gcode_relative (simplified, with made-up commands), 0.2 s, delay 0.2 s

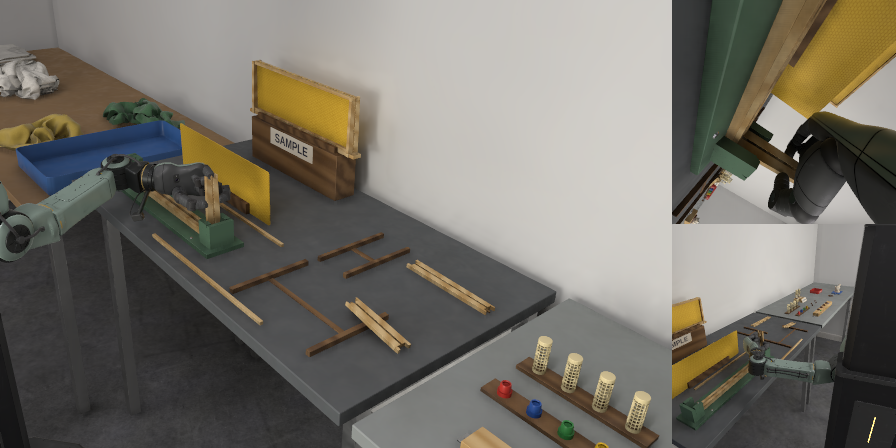R 212 519 114, 98 -17 -3, 18 98 3, 13, tips 22 34 128, 23 78 130, 8 53 77, -14 51 68. Base. Camera 1278 -399 779, -55 70 -46, 77 63 4

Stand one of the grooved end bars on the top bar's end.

G91 G1 X0.3 Y0.0 Z-0.8 A0.0 B0.0 C0.0 S0.0
M100 (index) 0.9 0.3 -0.1
M100 (middle) 0.0 1.0 -0.9
M100 (ring) 0.0 1.0 0.1
